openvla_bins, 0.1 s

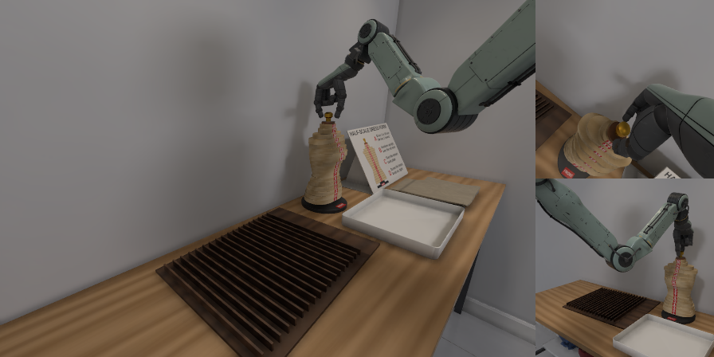R 220 -234 883, 3 95 32, -75 -19 63, 25, tips 19 26 149, 20 87 150, 8 53 88, -13 48 79. Camera 416, -2 -95 -31

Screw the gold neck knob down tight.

128 124 127 128 128 128 56 128 128 128 128 128 128 128 128 128 128 128 128
